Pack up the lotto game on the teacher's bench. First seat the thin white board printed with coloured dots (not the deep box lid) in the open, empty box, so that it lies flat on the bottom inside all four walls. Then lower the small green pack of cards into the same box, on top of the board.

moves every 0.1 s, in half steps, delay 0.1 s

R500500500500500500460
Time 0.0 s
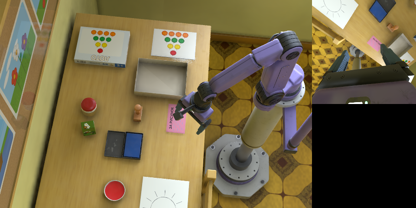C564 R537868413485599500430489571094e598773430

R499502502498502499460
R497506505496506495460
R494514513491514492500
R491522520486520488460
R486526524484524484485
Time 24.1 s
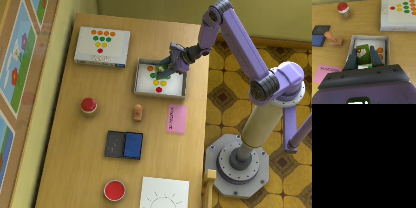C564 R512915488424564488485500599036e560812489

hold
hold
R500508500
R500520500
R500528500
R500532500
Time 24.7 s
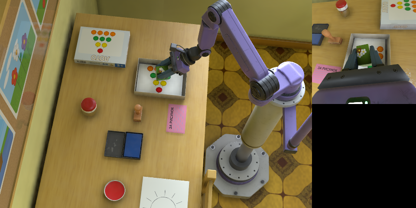C564 R512918488424564488485500599036e559815490

R500524500
R501514498
hold
R500502500
hold
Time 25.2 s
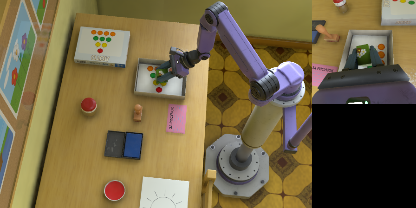C564 R512923488424564488485500599036e558819491

hold
R500502500500500500522
hold
hold
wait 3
R503496499
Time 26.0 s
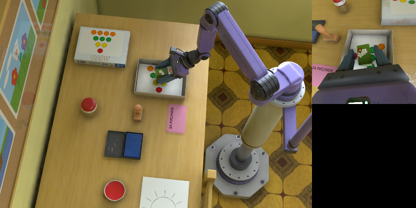C564 R512923488424564488485500599058e558819491

R509490501
R519478503
R530464506
R537450506
R540438505
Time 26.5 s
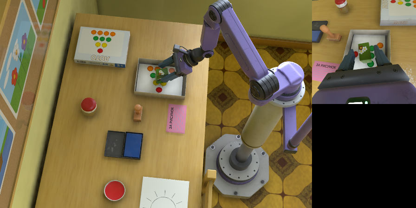C564 R517917489424564488485500599058e564811492

R537432506
R528430505e542434473
R521440505
R514460500
R509478501
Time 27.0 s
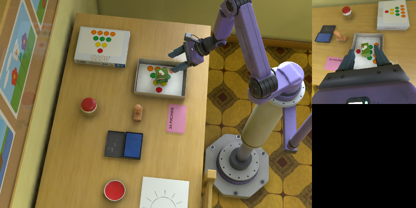C564 R525899490424564489485500599058e574795486

R503490499
R499498502
hold
hold
hold
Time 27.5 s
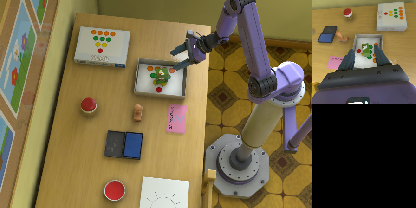C564 R526897491424564488485500599058e575794486

hold
hold
hold
hold
hold
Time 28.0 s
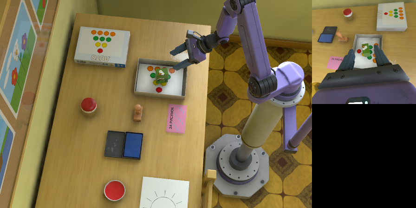C564 R526897491424564488485500599058e575794486

hold
hold
hold
hold
hold
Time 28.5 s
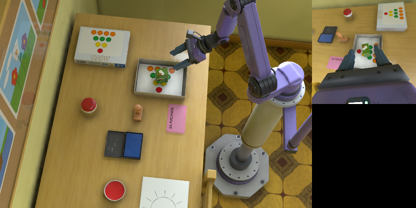C564 R526897491424564488485500599058e575794486

done
